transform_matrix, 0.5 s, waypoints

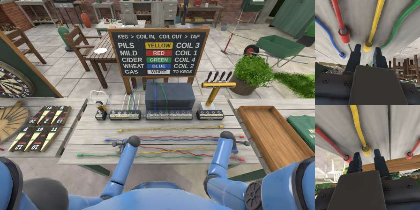R 380 -568 32, -9 -60 -80, 99 -15 0, 29. L 379 274 31, 4 60 -80, -100 7 0, 29. Base. Head 0 50. Camera 107 0 877, 64 0 -77, 0 -100 0
right matrix: 0.118 0.989 -0.092 0.380 0.789 -0.149 -0.596 -0.568 -0.603 -0.002 -0.797 0.032; gripper: 0.029
left matrix: -0.055 -0.998 0.042 0.379 -0.798 0.070 0.599 0.274 -0.600 0.000 -0.800 0.031; gripper: 0.029
base: 0.000 0.000 0.000
head: -0.001 0.880

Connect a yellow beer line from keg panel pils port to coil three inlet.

right matrix: 0.117 0.989 -0.091 0.380 0.788 -0.148 -0.597 -0.569 -0.604 -0.002 -0.797 0.019; gripper: 0.000
left matrix: -0.056 -0.998 0.042 0.379 -0.798 0.070 0.599 0.276 -0.600 0.000 -0.800 0.018; gripper: 0.000
head: 0.000 0.880
